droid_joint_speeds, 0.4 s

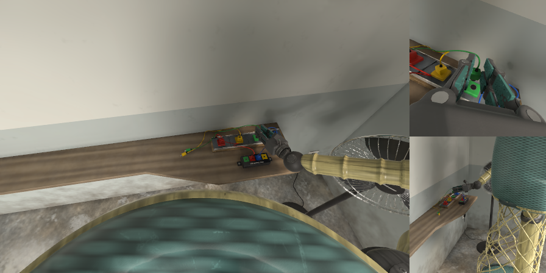R joints 64 68 69 116 -55 37 127, 692 -272 102, 87 41 -26, 42 -91 0, 21. Torso joints 809. Head 1 55. Camera 123 0 847, 58 1 -81, 2 -100 0

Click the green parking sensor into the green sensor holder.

[-0.10, -0.07, -0.01, -0.15, -0.21, 0.05, 0.19, 1.00, 0.000, 0.00, 0.00]
